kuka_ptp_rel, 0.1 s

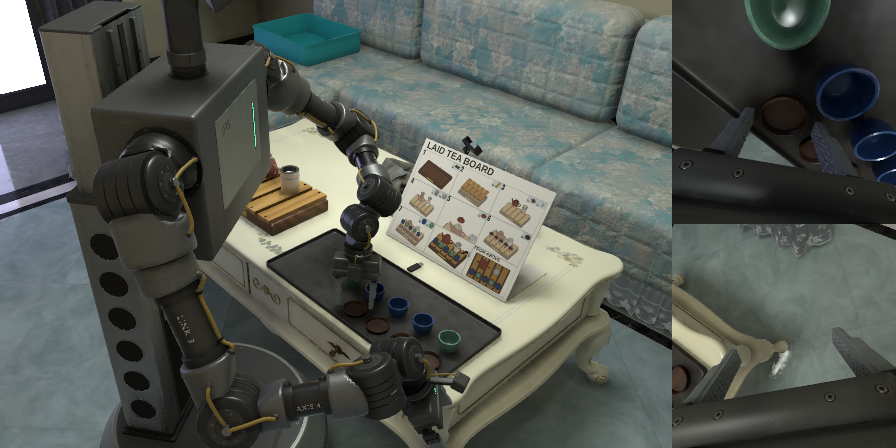R joints 19 16 -16 95 -60 -67 74, 559 -188 547, 47 14 -87, 13 -99 -9, 110. L joints 38 43 -79 114 -66 -38 55, 316 206 485, 0 -20 -98, 100 2 0, 70. Torso joints 545. Base. Camera 522 -1007 1505, -17 82 -54, 98 21 0

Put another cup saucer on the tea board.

L: PTP_REL {A1 -0.32, A2 -0.10, A3 -0.02, A4 -0.60, A5 0.63, A6 -0.04, A7 -0.81}
